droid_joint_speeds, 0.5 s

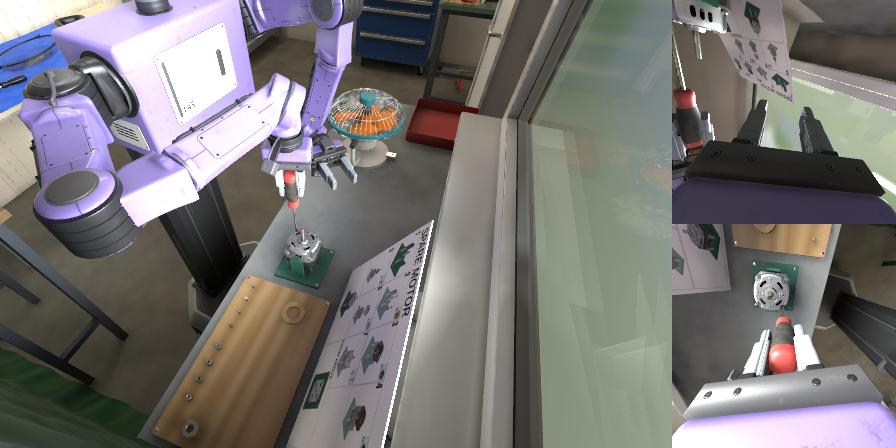R joints 90 37 91 121 -54 -110 5, 384 -67 230, 0 0 -100, -91 -41 1, 30. L joints 112 -6 8 128 -70 122 -54, 445 68 174, 80 -60 -6, 60 80 -1, 46. Torso joints 828. Base. Camera 721 -513 755, -29 58 -76, 89 46 1

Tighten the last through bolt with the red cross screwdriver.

[-0.38, -0.02, 0.35, 0.02, 0.02, -0.38, -2.02, 1.00, -0.01, 0.00, 0.00, -0.01, 0.00, 0.00, 0.00, 0.51, 0.003, 0.000, 0.000, 0.000]
